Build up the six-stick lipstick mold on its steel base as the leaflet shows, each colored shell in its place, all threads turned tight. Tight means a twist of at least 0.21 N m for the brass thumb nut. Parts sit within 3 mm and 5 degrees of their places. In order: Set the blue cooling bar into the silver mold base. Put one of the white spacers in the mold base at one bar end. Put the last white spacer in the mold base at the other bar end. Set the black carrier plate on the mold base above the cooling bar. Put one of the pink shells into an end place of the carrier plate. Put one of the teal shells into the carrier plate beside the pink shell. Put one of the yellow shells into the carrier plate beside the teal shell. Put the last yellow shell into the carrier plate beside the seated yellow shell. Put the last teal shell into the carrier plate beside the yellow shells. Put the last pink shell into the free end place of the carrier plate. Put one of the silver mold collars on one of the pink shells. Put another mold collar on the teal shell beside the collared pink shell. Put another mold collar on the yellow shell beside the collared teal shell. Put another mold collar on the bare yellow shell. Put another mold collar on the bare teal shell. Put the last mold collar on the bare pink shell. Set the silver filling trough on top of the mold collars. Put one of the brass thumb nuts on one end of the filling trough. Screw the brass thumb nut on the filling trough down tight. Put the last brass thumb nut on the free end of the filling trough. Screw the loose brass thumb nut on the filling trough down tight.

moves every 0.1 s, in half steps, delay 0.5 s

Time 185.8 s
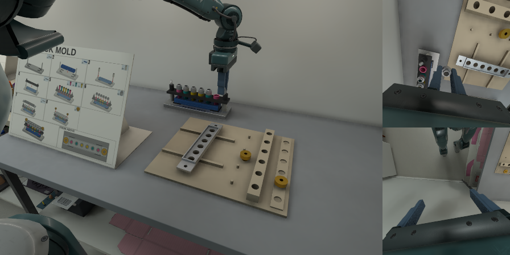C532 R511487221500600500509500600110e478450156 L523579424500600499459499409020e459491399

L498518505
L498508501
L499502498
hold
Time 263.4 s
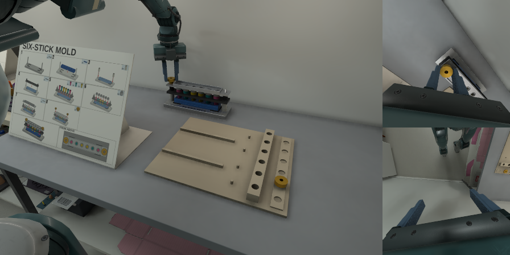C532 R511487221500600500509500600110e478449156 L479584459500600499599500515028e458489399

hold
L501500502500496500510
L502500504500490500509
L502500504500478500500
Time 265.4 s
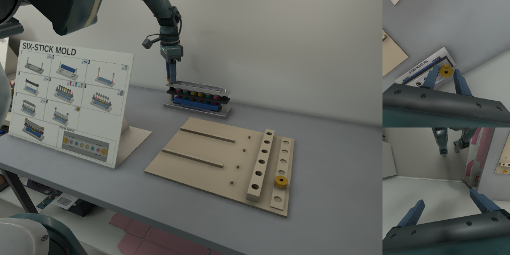C532 R511487221500600500509500600110e478449156 L479584459500600499449501586037e461488399

hold
L498500501500504500480
L498500501500510500500
L500500500500522500500
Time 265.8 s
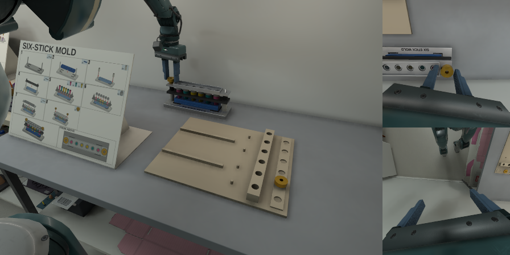C532 R511487221500600500509500600110e478449156 L479584459500600499418501558037e462488399

L502500499500538500500
L502500499500568500500
L502500499500596500500
L502500499500612500500
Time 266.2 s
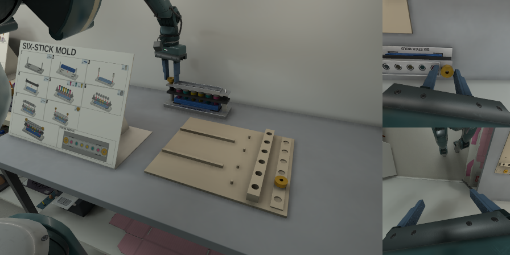C532 R511487221500600500509500600110e478449156 L479584460500600499419500559029e461488399

L500500500500616500500
L500500500500616500500
L500500500500616500500
L501500502500616500500
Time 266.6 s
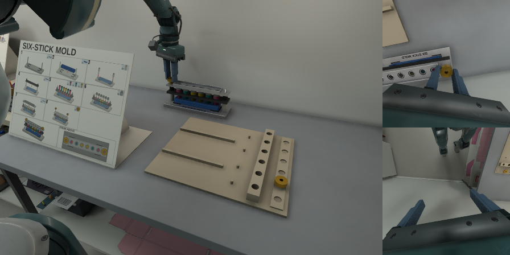C532 R511487221500600500509500600110e478449156 L479584459500600499446501584028e461488399

L501500502500610500500
L499500503500588500500
L499500503500562500500
L500500504500546500500
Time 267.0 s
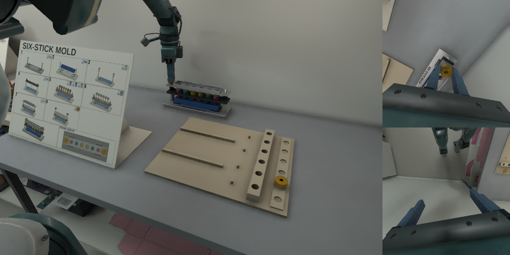C532 R511487221500600500509500600110e478449156 L479584459500600499526501597028e460488399

L502500504500542500500
L502500504500542500500
L500500504500542500500
L500500504502542499500
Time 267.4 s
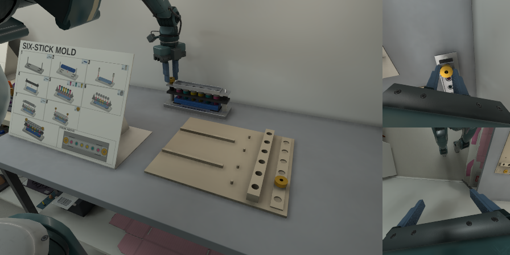C532 R511487221500600500509500600110e478449156 L479584459500600499582500558028e460488399

L502500504503540501500
L502500504502526499500
hold
hold
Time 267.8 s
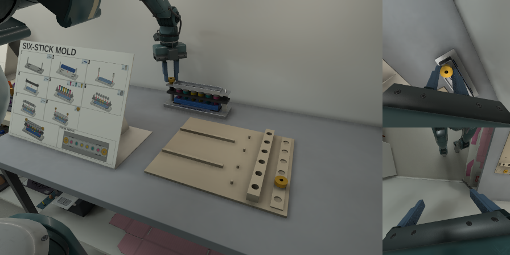C532 R511487221500600500509500600110e478449156 L479584459500600499595500530028e459489399

hold
L500500500500500500500
hold
hold
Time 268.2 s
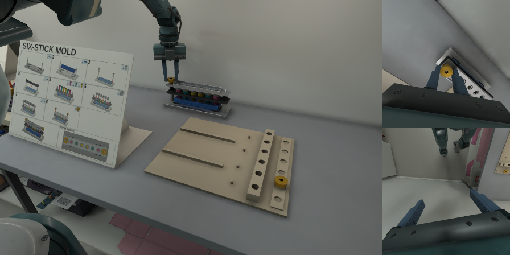C532 R511487221500600500509500600110e478449156 L479584459500600499600500509028e459489399

hold
L501500502500496500510
L502500504500490500509
L502500504500478500500
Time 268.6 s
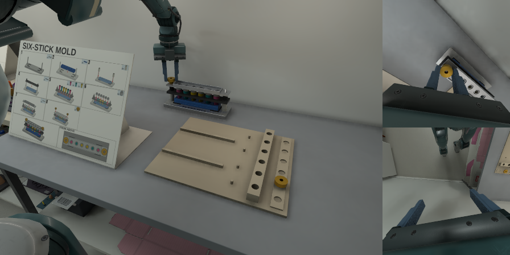C532 R511487221500600500509500600110e478449156 L479584459500600499600500508028e459488399

L501500502500464500500
L500500500500434500500
L500500500500406500500
L500500500501392502500
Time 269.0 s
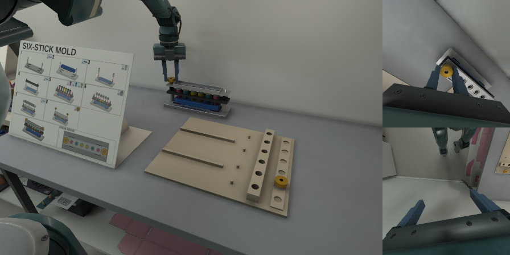C532 R511487221500600500509500600110e478449156 L479584459500600499600500510037e459489399

L502500499500392500500
L500500500500390500500
L500500500500394500500
L500500500500410500500
